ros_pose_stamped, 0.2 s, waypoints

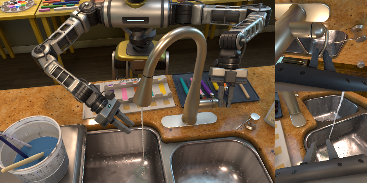R 555 5 945, 27 78 -57, 96 -17 22, 30. L 515 331 1045, 58 -3 -81, 6 100 0, 15. Base. Camera 1045 102 1626, -70 -8 -71, -8 100 -4
right_pose: {position: {x: 0.5547, y: 0.0050, z: 0.9449}, orientation: {x: -0.646, y: -0.607, z: -0.409, w: 0.216}}
right_gripper: {position: 0.0300}
left_pose: {position: {x: 0.5154, y: 0.3312, z: 1.0448}, orientation: {x: 0.030, y: 0.951, z: -0.008, w: 0.307}}
left_gripper: {position: 0.0147}
base: {forward: 0.0000, left: 0.0000, turn_left: 0.000}

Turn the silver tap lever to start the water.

right_pose: {position: {x: 0.5539, y: 0.0047, z: 0.9456}, orientation: {x: -0.645, y: -0.607, z: -0.410, w: 0.216}}
left_pose: {position: {x: 0.5115, y: 0.3304, z: 1.0478}, orientation: {x: 0.017, y: 0.953, z: -0.008, w: 0.303}}
left_gripper: {position: 0.0337}
base: {forward: -0.0002, left: 0.0000, turn_left: 0.000}
